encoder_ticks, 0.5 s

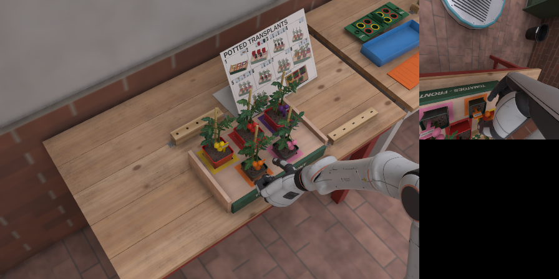R joints 4 21 128 80 23 115, 639 16 936, 88 -5 -47, -36 58 -73, 36, tips 21 27 177, 22 107 178, 9 62 106, -14 57 94, -30 56 85. Torso joints 595. Base. Camera 56 461 2119, 54 -21 -82, -37 -93 0
2098,2287,3505,2963,2313,3360,36,21,27,177,22,107,178,9,62,106,-14,57,94,-30,56,85,595,0,0,2048

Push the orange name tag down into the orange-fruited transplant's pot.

2134,2225,3544,2874,2338,3411,52,21,15,177,22,117,178,9,62,106,-14,57,94,-30,55,84,595,0,0,2048
